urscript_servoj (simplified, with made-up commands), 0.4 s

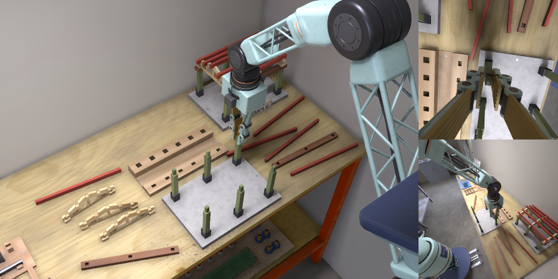R joints 3 31 107 0 42 -93, 752 -38 146, 0 0 -100, -100 -1 0, 14. Torso joints 118. Base. Camera -61 730 1379, 52 -41 -75, -60 -80 3
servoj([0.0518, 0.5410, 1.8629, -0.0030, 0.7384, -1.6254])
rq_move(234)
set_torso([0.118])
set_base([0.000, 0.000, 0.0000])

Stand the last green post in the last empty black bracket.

servoj([0.0517, 0.5537, 1.8714, -0.0031, 0.7159, -1.6252])
rq_move(255)
